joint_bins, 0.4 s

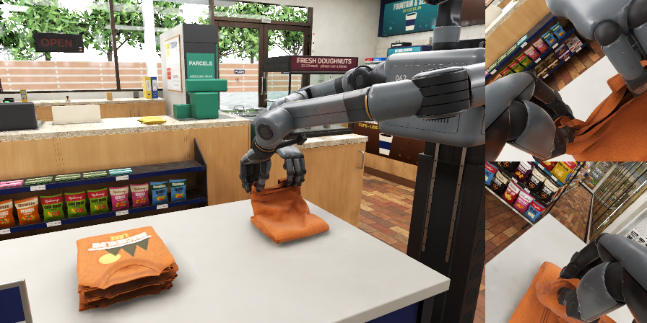R joints -2 77 -11 129 112 -57 -59, 398 -203 910, 2 21 -98, 7 97 21, 0, tips 18 46 119, 25 59 124, 6 59 124, -13 55 121. L joints 84 16 -83 74 104 -45 -29, 525 -209 909, 0 0 -100, 9 100 0, 0, tips 18 -46 120, 25 -60 124, 6 -59 124, -13 -55 121. Torso joints 665. Base. Camera 1032 564 1221, -49 -84 -24, -86 51 0

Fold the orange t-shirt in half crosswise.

157 128 107 145 109 135 166 0 128 128 128 128 128 128 128 128 128 128 128 128 128 158 132 158 130 123 130 0 128 128 128 128 128 128 128 128 128 128 128 128 127 128 128 128
